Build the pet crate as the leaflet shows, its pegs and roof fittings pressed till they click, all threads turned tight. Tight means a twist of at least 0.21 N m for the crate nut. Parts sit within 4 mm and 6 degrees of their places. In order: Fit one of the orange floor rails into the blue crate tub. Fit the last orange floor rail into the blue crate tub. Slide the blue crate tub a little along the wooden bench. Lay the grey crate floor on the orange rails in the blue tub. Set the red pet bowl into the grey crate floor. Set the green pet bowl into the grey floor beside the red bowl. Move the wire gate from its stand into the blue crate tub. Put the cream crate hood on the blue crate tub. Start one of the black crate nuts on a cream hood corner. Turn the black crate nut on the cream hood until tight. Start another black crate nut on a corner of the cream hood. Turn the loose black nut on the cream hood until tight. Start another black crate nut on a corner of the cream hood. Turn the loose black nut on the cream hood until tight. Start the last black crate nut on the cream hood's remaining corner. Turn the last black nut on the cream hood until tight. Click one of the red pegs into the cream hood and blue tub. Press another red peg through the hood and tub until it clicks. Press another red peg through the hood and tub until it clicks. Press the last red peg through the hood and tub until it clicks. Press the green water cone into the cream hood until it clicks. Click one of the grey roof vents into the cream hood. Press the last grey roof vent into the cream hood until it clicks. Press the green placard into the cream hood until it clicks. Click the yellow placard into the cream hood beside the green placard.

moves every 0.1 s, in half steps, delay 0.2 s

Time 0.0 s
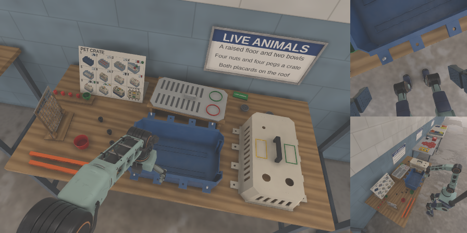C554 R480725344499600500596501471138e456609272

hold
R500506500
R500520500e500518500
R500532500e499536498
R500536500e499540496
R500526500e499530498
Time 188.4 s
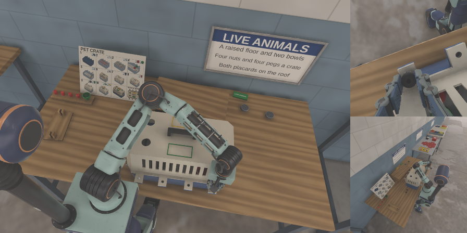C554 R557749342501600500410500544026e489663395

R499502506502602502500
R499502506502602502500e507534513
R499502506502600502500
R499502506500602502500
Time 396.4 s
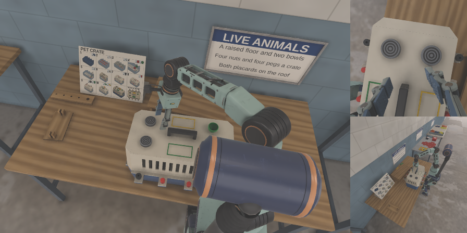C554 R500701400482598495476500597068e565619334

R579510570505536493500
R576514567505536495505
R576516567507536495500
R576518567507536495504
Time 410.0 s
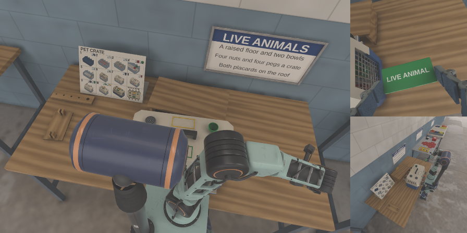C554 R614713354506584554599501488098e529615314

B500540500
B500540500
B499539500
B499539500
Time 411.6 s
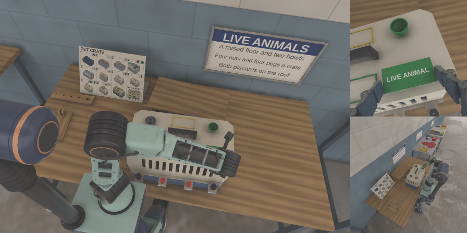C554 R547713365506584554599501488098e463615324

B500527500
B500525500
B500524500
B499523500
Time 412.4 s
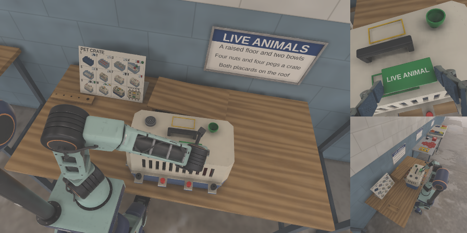C554 R525713368506584554599501488098e442615327

B500512500
B500510500
B500508500
B500506500
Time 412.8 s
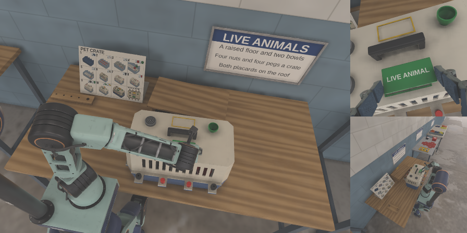C554 R519713369506584554599501488098e436615328

B500504500
hold
hold
hold
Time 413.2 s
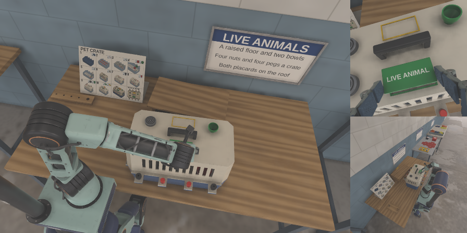C554 R517713369506584554599501488098e434615328

R500514500
R502530502
R502536502502500498500
R502532502
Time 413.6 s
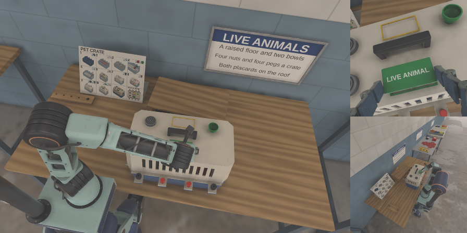C554 R517715369506584554599501488098e436615327

R500526500
R500520500
R500512500
hold
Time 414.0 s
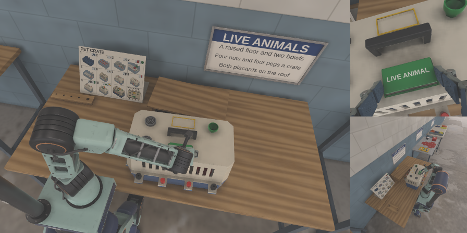C554 R517721369506583555599500488098e439616325

hold
R500516500
R500526500
R498534500
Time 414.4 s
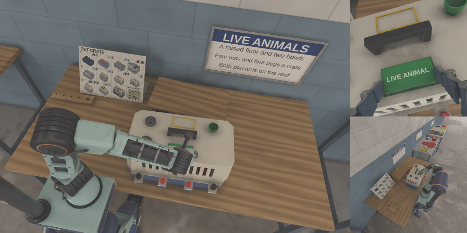C554 R517722369507583555599500488098e439616325

R498538500
R498540500
hold
hold
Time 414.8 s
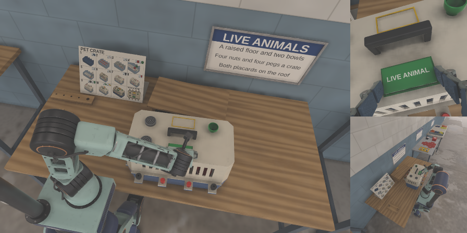C554 R517722369507582556599499488099e440616324

hold
R498526500
R500516502
R500506502
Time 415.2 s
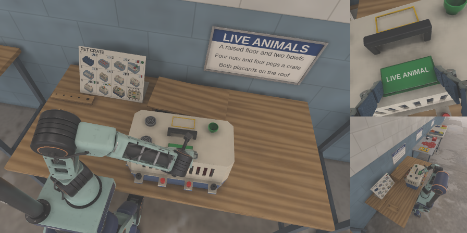C554 R517722369507582556599500488099e440616324

R500500502
R500498502
hold
hold
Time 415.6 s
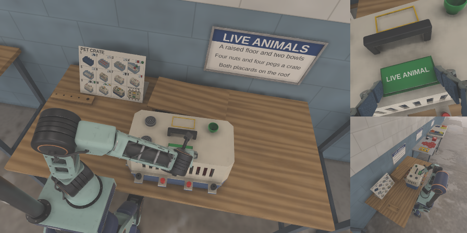C554 R517722369507583556599500488098e439616325

R502498502498500500515
hold
hold
hold
hold
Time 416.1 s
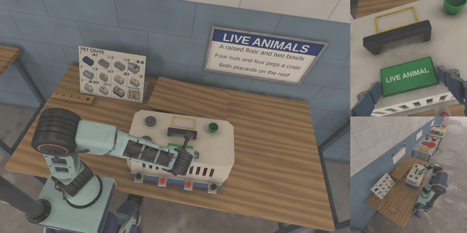C554 R518722369507583555599500488114e439616325

hold
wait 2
R500480502
R499460506
R499448527
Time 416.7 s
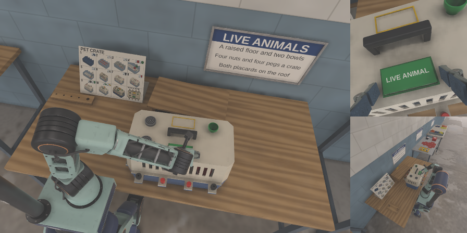C554 R518720370507583555599500488114e438616326

R499446549498500500500
R493454574
R485466592498498500497
R478480600
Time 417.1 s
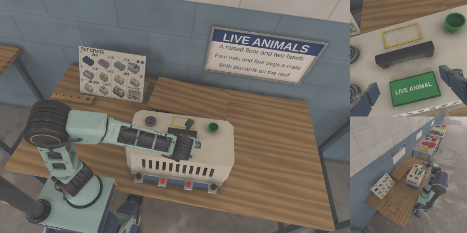C554 R517709380506584554599500488114e433615331

R472494601498500500490
R468506600
R466512600500500498492
R465516596500498498500
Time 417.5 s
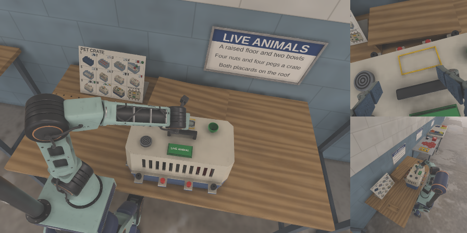C554 R511707402506585552599500488104e432614334

R463518596498498500492e535506500
R465520596
R465520594500500500492
R461524597
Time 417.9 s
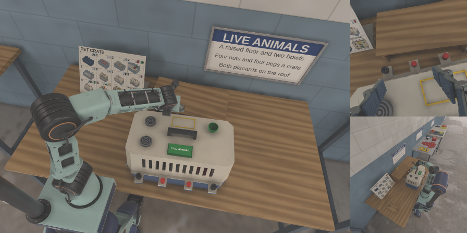C554 R503711423505586550599500489090e439616335

R463526594498500500492
R462526592
R460526593498500498492
R458526591
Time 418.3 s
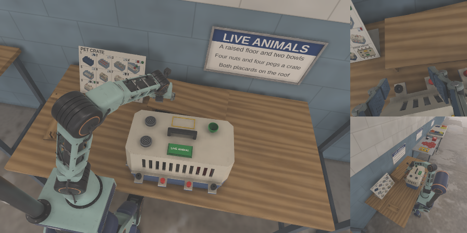C554 R494717444505587549599500490076e449619342

R456528590500500500492
R455530588500500500500
R455530588498500500493
R456528579498500500500
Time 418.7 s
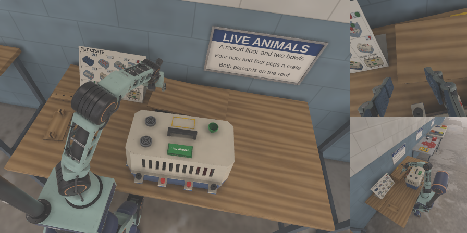C554 R484723465505588547600500490062e454624357

R458526571
R469518553500500500500
R482512532
R492506514
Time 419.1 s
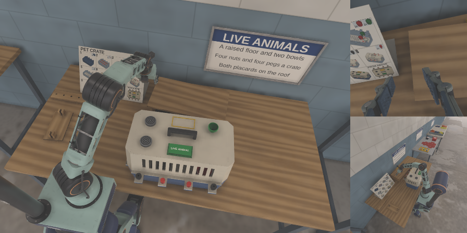C554 R475729480504589546600500491057e455630370

R499502504502500500497
R500500500
hold
hold
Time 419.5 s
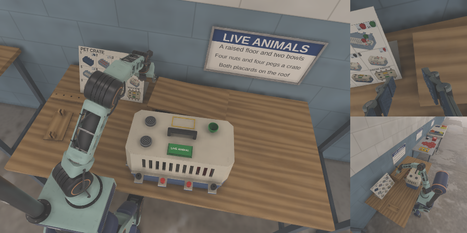C554 R474730482504589546600500491054e455630372

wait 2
B500498500
B500495500
B500492500
B500490500
